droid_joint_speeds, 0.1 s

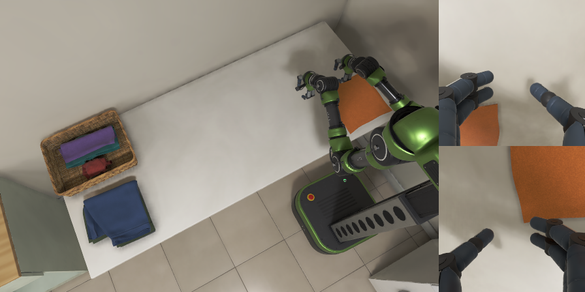R joints -18 5 101 -19 -57 -156, 588 -101 168, 21 -1 -98, -98 4 -21, 46, tips 0 -32 146, 12 31 147, -12 31 147. L joints -16 4 102 -17 -56 -160, 588 114 168, 21 1 -98, 98 3 21, 46, tips 0 32 145, 12 -31 146, -12 -31 146. Torso joints 744. Base. Camera -10 812 1560, 34 -13 -93, -43 -90 -3

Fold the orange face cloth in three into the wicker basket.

[0.00, 0.00, -0.01, 0.00, 0.00, 0.00, 0.64, 0.000, 0.000, 0.000, 0.000, 0.000, 0.000, 0.000, 0.000, 0.000, 0.00, 0.01, -0.01, 0.00, 0.00, 0.00, 0.64, 0.000, 0.000, 0.000, 0.000, 0.000, 0.000, 0.000, 0.000, 0.000, 0.000, -0.023, -0.174, 0.00]
